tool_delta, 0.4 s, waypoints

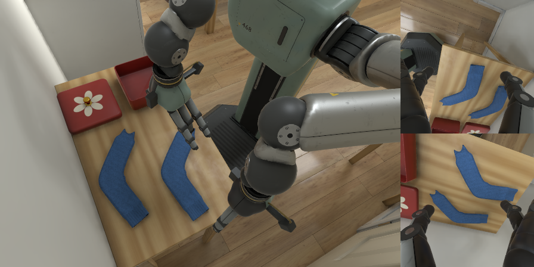R -34 575 363, 0 100 0, 74 0 -67, 113, tips 0 -67 145, 23 103 129, 0 64 147, -23 103 129. L 133 612 152, 0 100 0, -75 0 -66, 113, tips 0 67 145, 23 -100 131, 0 -64 147, -23 -100 131. Base. Camera 784, 6 87 48, 100 -7 0

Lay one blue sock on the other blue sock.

R488475521500500488473t500511499i500499500m500483499r500499500 L470533512500500500473t500489500i500497497m500517500r500497497 B500500500
